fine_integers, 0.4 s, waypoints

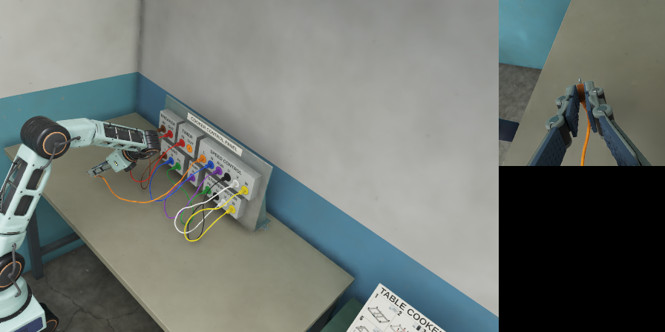R 457 233 106, -31 64 -70, 90 44 1, 10. Base. Camera -175 -845 1072, 68 47 -57, 66 -72 20
45731,23289,10634,-12835,-20529,-5408,1018,0,0,0

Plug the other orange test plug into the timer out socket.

47826,19332,13472,-17691,-17588,-7318,0,24,0,-1
